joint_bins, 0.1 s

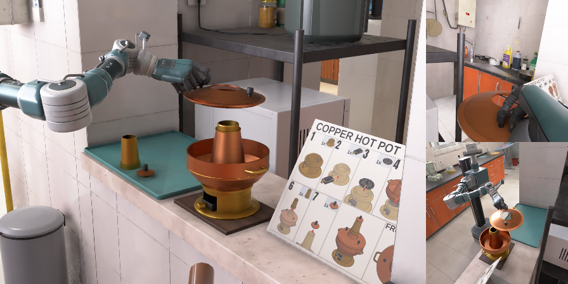R joints 85 66 -76 115 25 -81 111, 634 -308 301, 67 5 -74, 49 -77 40, 31, tips 16 16 108, 16 77 109, 6 45 63, -10 43 56, -22 42 51. Torso joints 529. Base. Camera -86 -1619 629, 48 82 -31, 86 -50 0

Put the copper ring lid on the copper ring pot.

127 127 128 125 124 119 132 41 128 128 128 128 128 128 128 128 128 128 128 128 128 128 128 129 128 128 128
